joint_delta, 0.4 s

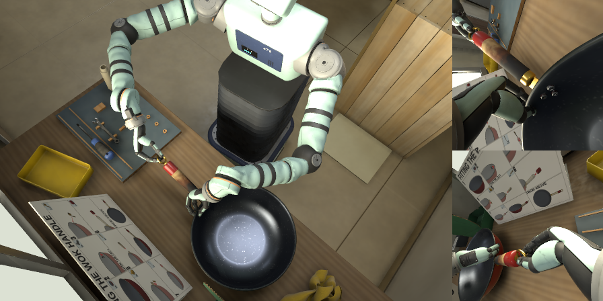R joints 79 58 -57 91 -88 44 -99, 638 -52 150, -10 98 -18, 76 -4 -65, 1, tips 15 34 104, 17 48 105, 3 46 104. L joints 76 36 -31 75 86 -91 -31, 702 139 82, 46 28 -84, -11 96 26, 0, tips 13 -34 103, 18 -43 104, 3 -43 103. Torso joints 130. Base. Camera 905 305 1070, -39 -20 -90, -55 83 6

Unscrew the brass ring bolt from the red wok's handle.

R555518468447583673679515t499493500i501505500m500509500 L500501500502500500501501t508459469i497527481m502520484 B500500500
